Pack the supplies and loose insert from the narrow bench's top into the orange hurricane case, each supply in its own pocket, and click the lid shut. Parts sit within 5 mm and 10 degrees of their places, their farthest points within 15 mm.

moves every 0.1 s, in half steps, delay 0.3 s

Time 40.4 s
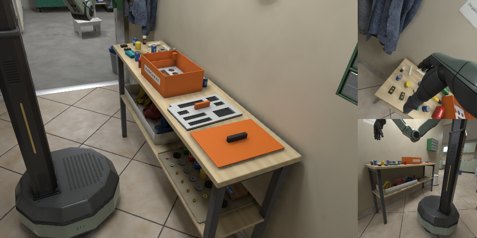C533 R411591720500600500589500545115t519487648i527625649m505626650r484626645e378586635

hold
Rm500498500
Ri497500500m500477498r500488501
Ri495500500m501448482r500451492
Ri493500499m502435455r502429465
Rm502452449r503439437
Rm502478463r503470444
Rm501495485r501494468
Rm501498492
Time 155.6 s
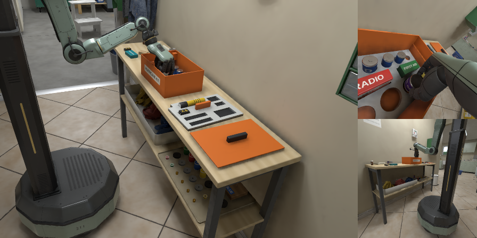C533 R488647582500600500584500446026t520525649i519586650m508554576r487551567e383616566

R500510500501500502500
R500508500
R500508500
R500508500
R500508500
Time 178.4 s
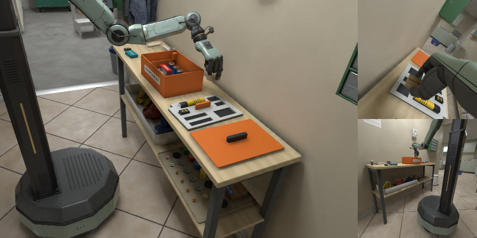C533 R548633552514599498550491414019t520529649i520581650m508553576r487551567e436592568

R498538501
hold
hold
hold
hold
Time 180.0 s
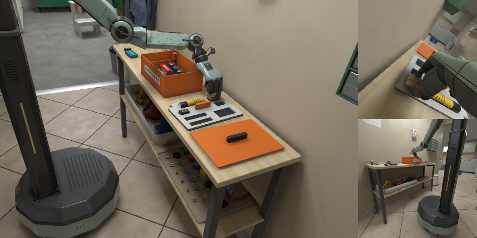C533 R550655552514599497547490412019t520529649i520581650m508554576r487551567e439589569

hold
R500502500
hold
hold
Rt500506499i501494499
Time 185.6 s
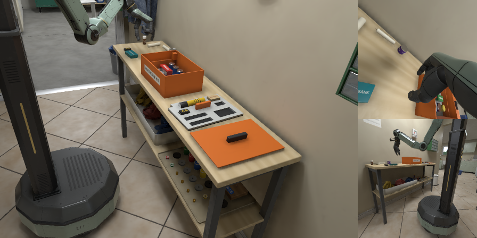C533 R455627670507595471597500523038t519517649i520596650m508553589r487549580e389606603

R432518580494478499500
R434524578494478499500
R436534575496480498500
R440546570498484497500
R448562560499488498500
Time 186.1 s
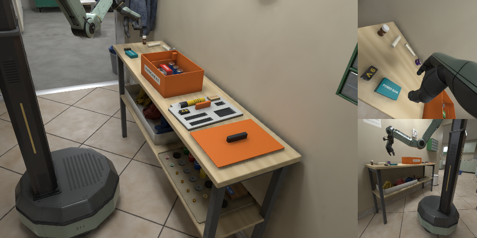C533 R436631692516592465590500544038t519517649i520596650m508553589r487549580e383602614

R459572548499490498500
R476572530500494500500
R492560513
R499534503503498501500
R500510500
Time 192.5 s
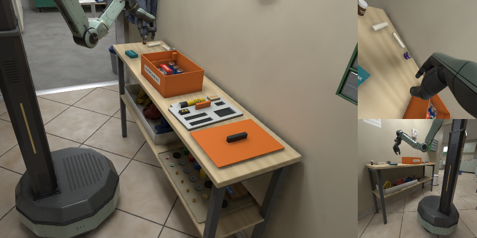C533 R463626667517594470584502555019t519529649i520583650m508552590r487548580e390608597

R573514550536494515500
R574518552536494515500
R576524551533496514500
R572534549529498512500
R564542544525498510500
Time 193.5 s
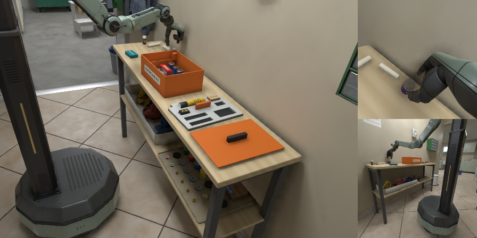C533 R499642695493598519580495560039t519516649i519596650m508552590r487548580e417594605

hold
R500500500
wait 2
R498522504
R494542509502498499500t500502500i500498500
R494544509t500505499i500497499
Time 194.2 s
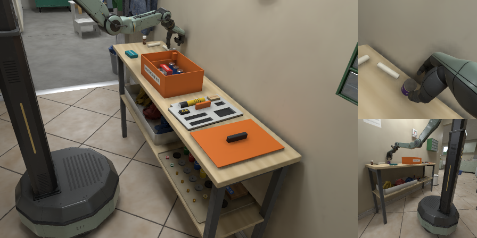C533 R501645696493598520580493559039t519516649i519596650m508552590r487548580e419593605

R496534505t501509499i501493499m500500498r500500498
R497518502t500501500i500499500m499500500r499500500
Ri500501500m500500501r500500501
Rm500500501r500500501
Rt500501500i499498500
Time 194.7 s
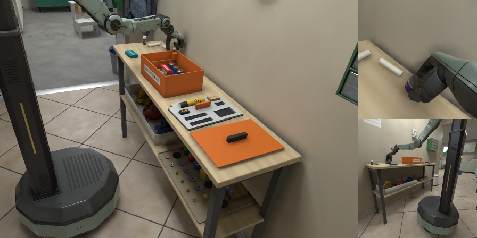C533 R500654698493598521580493560033t519521648i520593650m508552589r487549580e419592606

Rt501505500i500494500
Ri500490500
Rt500505500i500495500
Rt500500499i500499500
Rt500507499i501494499m500500499r500500498
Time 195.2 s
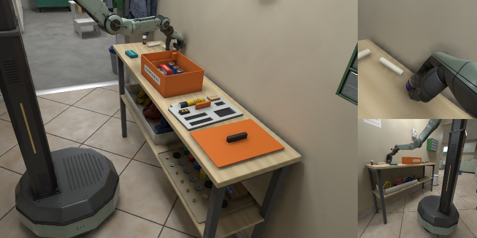C533 R499654698493598521580493560030t519522649i519590650m508552590r487548580e419592606

Rt501514497i502486497m500500496r500500496
Rt501520497i502481496
Rm500500496r500500496
Rt502519496i503482496m500500496r500500497
Ri503481496m500500496r500500497
Rm500500496r500501497
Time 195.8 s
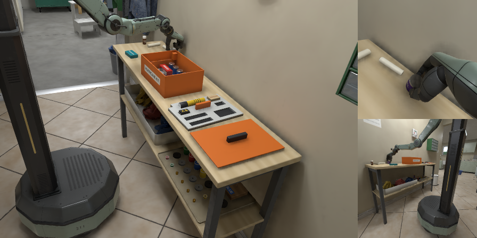C533 R499655698493598521580493560026t519524648i520587650m508552586r487549577e419592606

Rm500500496r500501497
R501496497
R496472486500498500500m500500497r500501497
R490448470500496500500
R487438451500492500500m500501497r500501497
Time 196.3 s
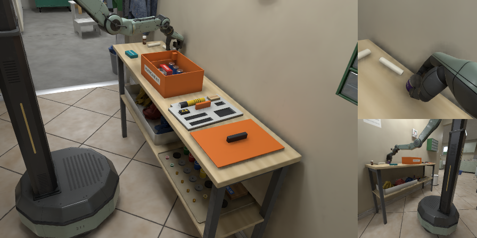C533 R499654698493598521580493560025t520525648i520587650m508552580r487549572e419592606

R481442434499490503500
R477446424499486503500
R477452417499482503500
R475456414499480503500
R474458412498480501500
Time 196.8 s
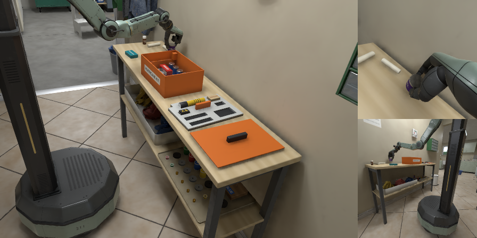C533 R496642687492598521577492564026t520525648i520587650m508553576r487551568e414599598

R475460409498478501500
R475462409499476503500
R475464409499476503500
R473466408497478502500
R473466408497478502500
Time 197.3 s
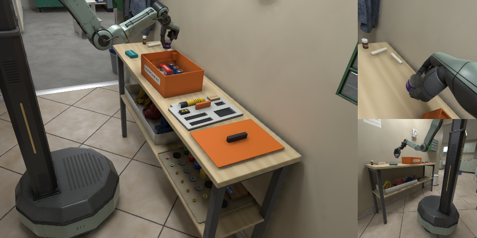C533 R489630664489598519564492576026t520525648i520587650m508553576r487551568e410606585

R475466409498476504500
R473466408499478503500
R473470408499480503500
R473488408497480502500
R474512412497482502500
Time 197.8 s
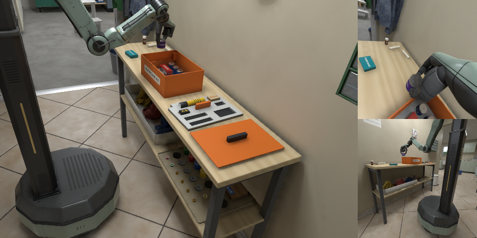C533 R481620638485598515546493588026t520525648i520587650m508553576r487551568e409608575

R480546432499488503500
R489578457499494503500
R494596480
R498596494498498501500
R499582498
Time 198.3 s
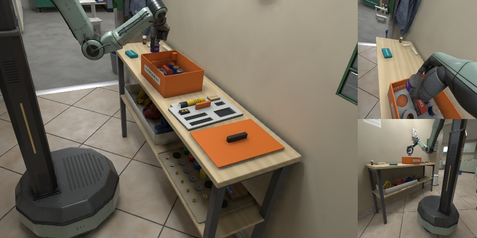C533 R474621615483598513532493595026t520525648i520587650m508553576r487551568e405611566

R499564498
R499538498
hold
R500500500
hold
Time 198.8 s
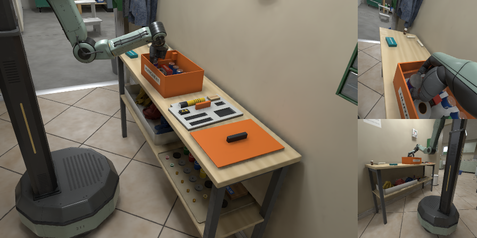C533 R473645612481598512530495595026t520525648i520587650m508553576r487551568e397613565

hold
R500500500
R501504502
R503508501
R503510501
R500510500
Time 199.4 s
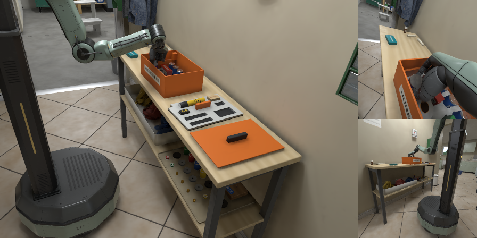C533 R473647612482598512530494595026t520525648i520587650m508553576r487551568e396614565

R500508500
R500508500
R500508500
R500510500499500498500
R500508500
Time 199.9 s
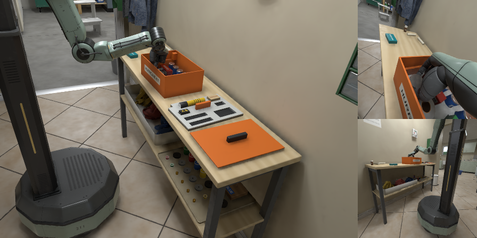C533 R473650612482598512530494595026t520525648i520587650m508553576r487551568e396614565

R500508500
R500508500
R500508500
R499506498
hold
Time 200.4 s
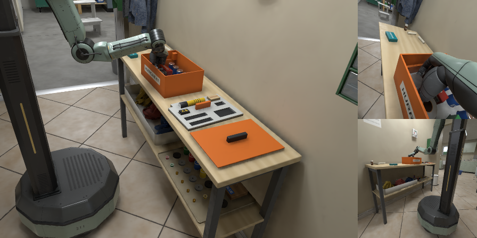C533 R473652612482598511530495595026t520525648i520587650m508553576r487551568e395614565

hold
R500500500
Rt502514497i502486497r500501500
Rt501505499i501495499
Rt500499500i500501500r500499500
Rr500499500
Rt500499500i500501500
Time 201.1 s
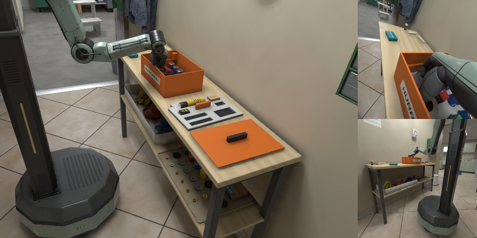C533 R473653612482598511531495595026t520525648i520587650m508553576r487551568e395614564

hold
Rt500498500i500503500
Rt500496500i500504500
Rt500496500
Rm500499505r500499504
R500494500t500499500m500499507r500499506
R500462500m500501508r500499506
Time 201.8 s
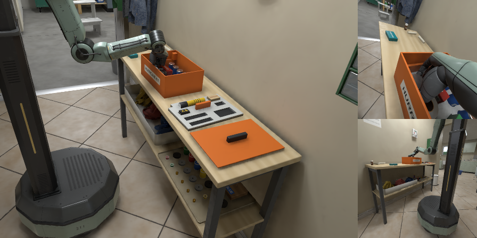C533 R473653612482598511530495595032t520521648i520591650m508553576r487550568e395614564

R500426500t500499500i500502500m500500507r500499507
R497404507t500496500i500505500m500500507r500499506
R491400515501502502500
R477418541501508502500
R461446568498514501500r500500501
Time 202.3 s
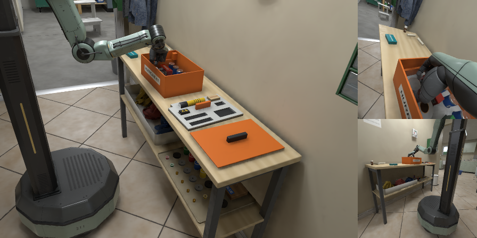C533 R473645612483598511531495595035t520518648i520593650m508553584r487549575e396614565

R450480585498520501500r500500501
R447504591499524503500
R447518591499526503500
R447524591500528500500
R447524591500530500500
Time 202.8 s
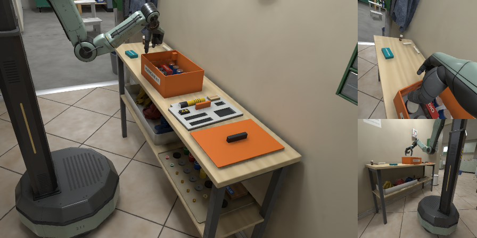C533 R466627626484598512540496591041t520515648i520598650m508553589r487548579e395614569

R447524591501530502500
R447528591501530502500
R449530590498530501500
R449532590498528501500
R451536589500526500500
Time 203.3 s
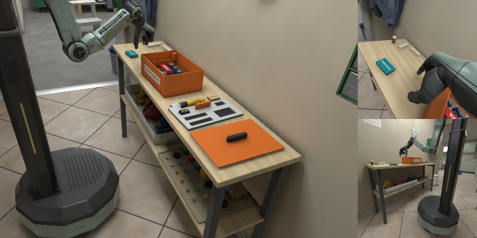C533 R452632652485598515564498577041t520514648i520598650m508553589r487548580e383616571

R453544585500522500500
R456550579501518502500
R468554557501512502500
R480550532502506499500
R492532513
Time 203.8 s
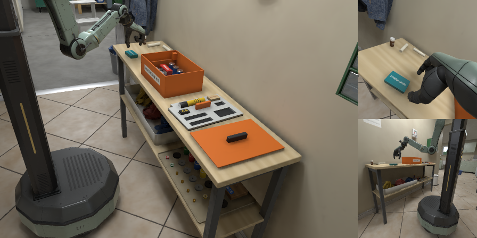C533 R438642677488598516581500558041t520514648i520598650m508553589r487548580e379615578

hold
hold
hold
R500502500
hold
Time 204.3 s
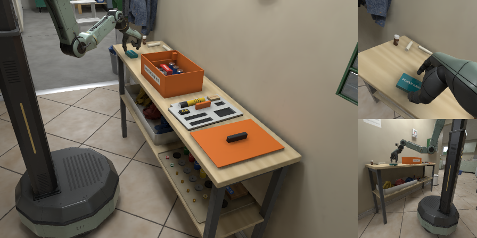C533 R433651686489598517585500553041t520514648i520598650m508553589r487548580e379615581

hold
hold
R498516504
R495530508499502503500t500502500i500498500
R497530507t500503500i500497500
R498522504500500500500t500509500i500491500m500500498r500500498
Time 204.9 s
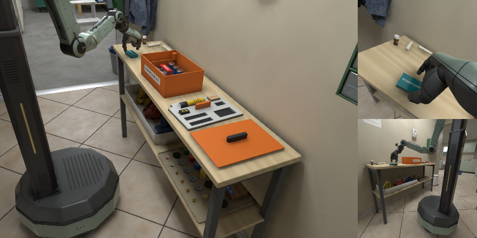C533 R433652686489598518585500553041t520514648i520598650m508553589r487548580e378615581

R497512502t500501500i500499500m500500501r500501500
Rm500500501r500500501
Rr500500501
Rt500501500i500498500
Rt500506500i500494500
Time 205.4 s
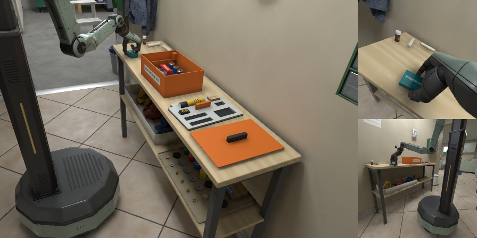C533 R432658687488598517585501553033t520520648i520592650m508553588r487548579e378615581

Rt500509500i500490500
Rt500505500i500496500
Rt500499500i499500500
Rt501506499i501494499m500500498r500500499
Rt501514498i502486498m500499496r500500496
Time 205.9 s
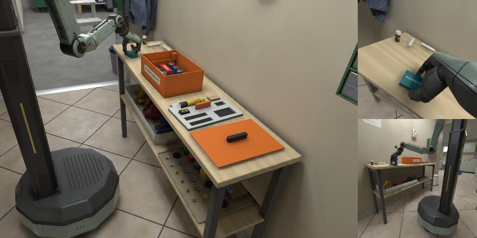C533 R432658687488598517585501553030t520522648i520590650m508553590r487548580e378615581

Rt501519497i502481497
Rm500500496r500500496
Rt501520496i502481496m500500496r500500497
Ri503481496m500500496r500500497
Rm500500496r500500497
Rm500500496r500501497
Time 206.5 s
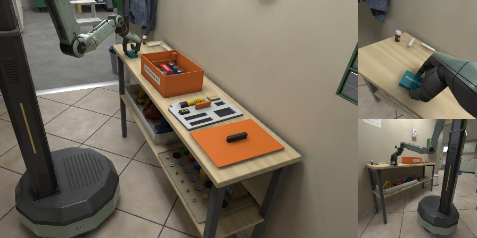C533 R432658687488598517585501553028t520523649i519588650m508552585r487549575e378615581

R502494499
R504462495m500500496r500501497
R510428489500502500500
R520410475500504500500
R532408460500508500500m500502499r500501498
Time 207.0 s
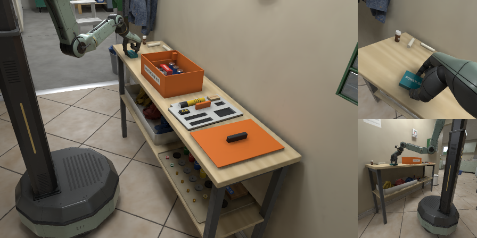C533 R432657687488598517585501553028t519523648i520588650m508552579r487549571e378615581

R543420446500510500500
R551432436500512500500
R557444430498516501500
R559454426498518501500
R561462422499520498500
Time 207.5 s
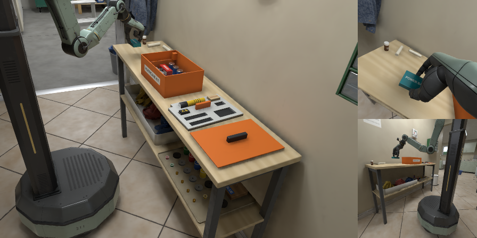C533 R440635677490598519588500547029t519523648i520588650m508554576r487551568e380615581

R564470418499522498500
R564476418497522499500
R565480417497524499500
R565482417500524500500
R564484415500526500500
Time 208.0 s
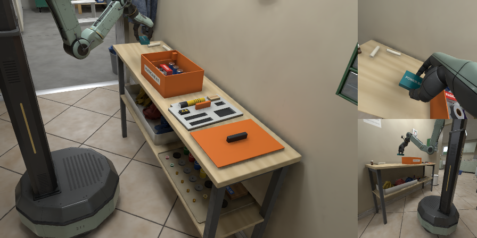C533 R457624655493598520595500530029t519523648i520588650m508554576r487551568e383615578

R564486415497526499500
R565486417497526499500
R565486417499528498500
R565486417499528498500
R565488417497528499500
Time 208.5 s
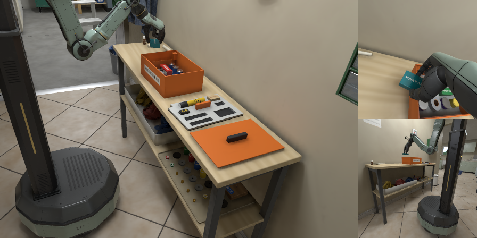C533 R474620632497598521600501507029t519523648i520588650m508554576r487551568e388615575

R564486418497528499500
R564486418499528498500
R564486418499530498500
R565486417499530498500
R564486418499528498500
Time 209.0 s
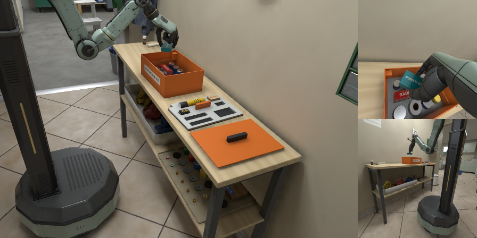C533 R492616609503598521598501481029t519523648i520588650m508554576r487551568e396613573

R564486418497528499500
R565486420497528499500
R565486420499528498500
R564486418499528498500
R564486418499526498500
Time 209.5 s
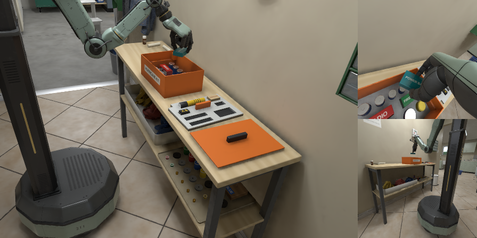C533 R510613586508598519589501455029t519523648i520588650m508554576r487551568e408609570

R563486421499524498500
R562486419499524498500
R564486418499526498500
R565486420499524498500
R565486420499522498500
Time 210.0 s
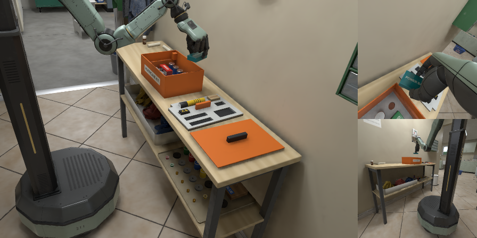C533 R528609562513598516575501434029t519523648i520588650m508554576r487551568e422602565

R565486420499522498500
R563484421499520498500
R563484421499518498500
R561486422499516498500
R551488436499514498500
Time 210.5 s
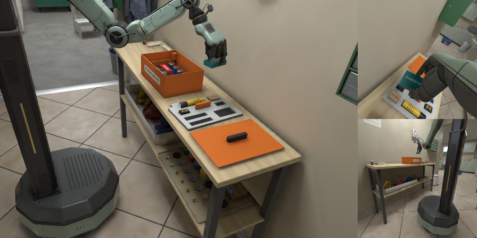C533 R546606539516598513559501419029t519523648i520588650m508554576r487551568e437591558

R539490453499510498500
R523492476
R506496494499502498500
R499498503
hold
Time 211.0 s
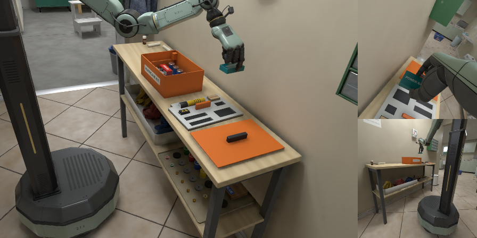C533 R560604521517598511548502412029t519523648i520588650m508554576r487551568e450576550

hold
hold
R498502501
R498514501e500516500
R500530500t503520497r500501500e501532502
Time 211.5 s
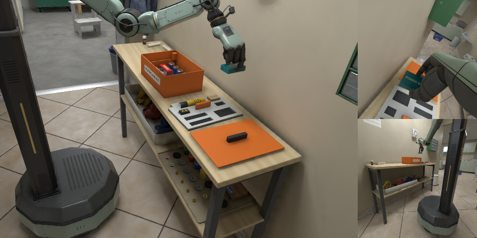C533 R560603521518598511548501412029t519523648i520588650m508554576r487551568e450576550

R500544500e500542500
R501548502e498544501
R500546500e498544501
R500540500e500542500
R500538500e500542500
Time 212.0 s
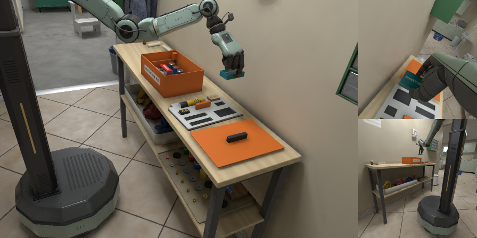C533 R560612521518598511548501412029t520523649i520588650m508554576r487552567e450582550

R498534501e501540502
R498520501e503530501
hold
hold
hold
